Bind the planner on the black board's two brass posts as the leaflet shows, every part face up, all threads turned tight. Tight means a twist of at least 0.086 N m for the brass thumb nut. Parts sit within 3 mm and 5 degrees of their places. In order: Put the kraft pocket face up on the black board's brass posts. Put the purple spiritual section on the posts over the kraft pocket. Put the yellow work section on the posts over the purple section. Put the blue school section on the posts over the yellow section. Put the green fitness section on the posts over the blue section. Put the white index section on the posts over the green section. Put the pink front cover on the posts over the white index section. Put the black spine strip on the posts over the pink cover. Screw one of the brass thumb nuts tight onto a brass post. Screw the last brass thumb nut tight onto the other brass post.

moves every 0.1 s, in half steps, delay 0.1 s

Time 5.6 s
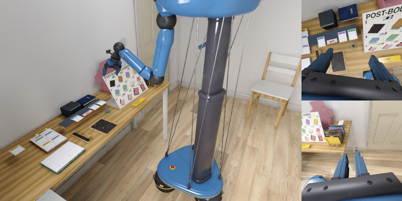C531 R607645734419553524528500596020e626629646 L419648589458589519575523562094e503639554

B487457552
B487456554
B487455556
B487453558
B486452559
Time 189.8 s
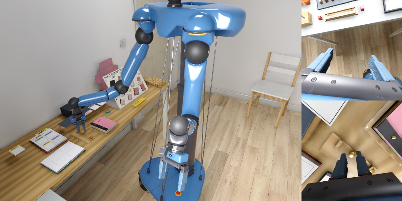C531 R369726526500600500593500537026e443654552 L512673376484589457434523572094e544664465

R500516500
R500508500
R500502500
hold
hold
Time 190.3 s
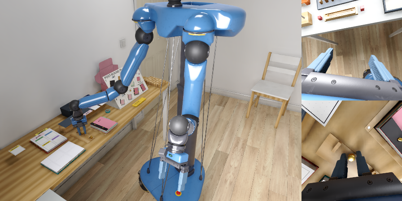C531 R369730526500600500593500537026e442653552 L512673376484589457434523572094e544664465

R500500500500500500474
hold
hold
hold
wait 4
R500490500
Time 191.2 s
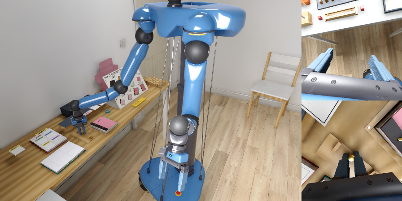C531 R369730526500600500593500537017e442653552 L512673376484589457434523572094e544664465

R503480501500496500500
R509468507500486500500
R518462514500474500500
R530468523500454500500
R539478530500438500500
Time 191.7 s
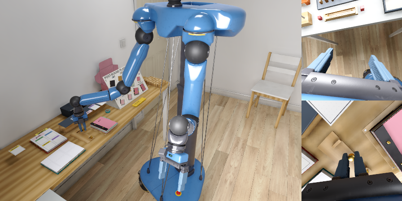C531 R371723528500600500586500551017e446655553 L512673376484589457434523572094e544664465

R543484535500430500500
R546488536500428500500
R548490537502426499500
R546490536502426499500
R542494531499434498500
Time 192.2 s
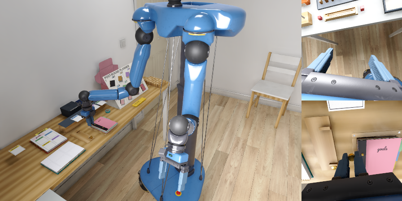C531 R384719538499600500535500594017e460662559 L512673376484589457434523572094e544664465

R536498527499444498500
R522502519500462500500
R512506508500480500500
R503504503500492500500
R501502502
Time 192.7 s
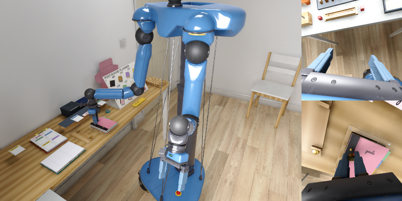C531 R391719543500600500497500600017e468664563 L512673376484589457434523572094e544664465

hold
hold
R496502500
R489504498
R485508499
R485510499
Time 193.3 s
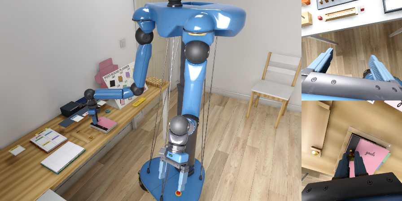C531 R390720543500600500497500600017e467664562 L512673376484589457434523572094e544664465

R491510499
R498510501
hold
R503504501
hold
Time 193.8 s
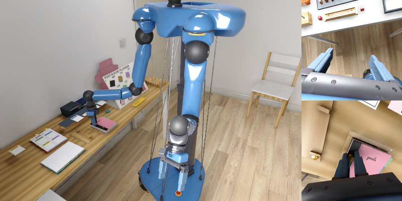C531 R388722543500600500497500600017e465663562 L512673376484589457434523572094e544664465

R500502500
hold
hold
hold
R500500500500506500500
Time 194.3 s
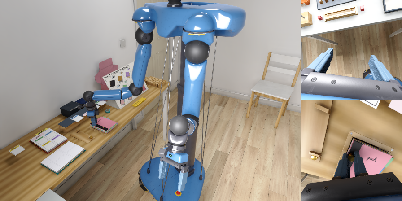C531 R388723543500600500497500600017e465663562 L512673376484589457434523572094e544664465

R500500500500544500500
R500500500500582500500
R500500500500598500500
R500500500500602500500
R500500500500602500500
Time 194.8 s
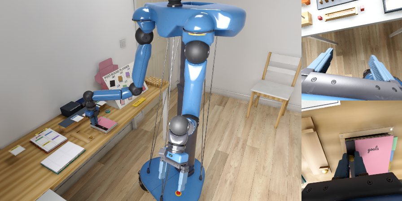C531 R388723543500600500556500583017e465663562 L512673376484589457434523572094e544664465

R500500500500602500500
R500500500500602500500
R500500500500602500500
R501500502500602500500
R501500502500602500500
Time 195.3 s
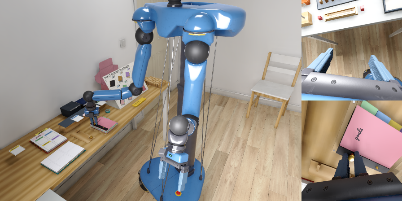C531 R388723543500600500600500500017e465663562 L512673376484589457434523572094e544664465

R501500502500602500500
R501500502500602500500
R502500499500602500500
R502500499500602500500
R503500501500602500500
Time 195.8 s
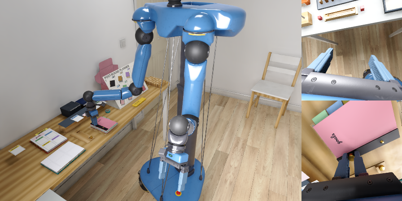C531 R388723543500600500556500417017e465663562 L512673376484589457434523572094e544664465

R501500502500602500500
R500500500500602500500
R502500499500602500500
R502500499500602500500
R500500500500602500500
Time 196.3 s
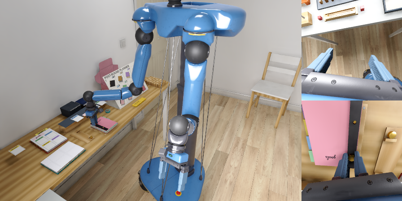C531 R388723543500600500462500407017e465663562 L512673376484589457434523572094e544664465

R500500500500602500500
R500500500500602500500
R500500500500602500500
R500500500500602500500
R500500500500602500500
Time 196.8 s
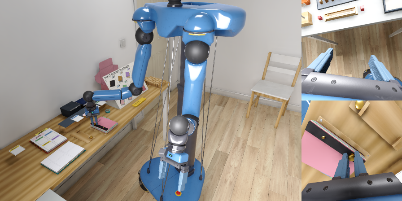C531 R388723543500600500402500479017e465663562 L512673376484589457434523572094e544664465

R500500500500602500500
R500500500500602500500
R500500500500602500500
R500500500500604500500
R500500500500596500510
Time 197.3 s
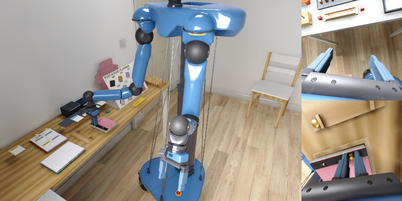C531 R388723543500600500428500570017e465663562 L512673376484589457434523572094e544664465

R498500501500558500508
R498500501500520500500
hold
R500500500500492500500
R502498499500456500500
